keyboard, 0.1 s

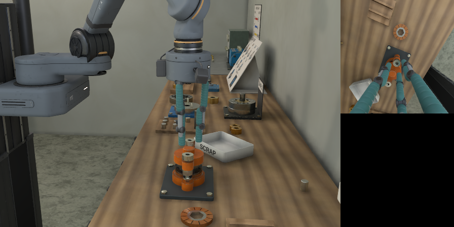R 41 297 836, 0 100 -1, -52 0 -85, 37. Base. Camera 1295, 0 28 96, 100 0 0

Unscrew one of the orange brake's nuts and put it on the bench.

> f9 w1 e6
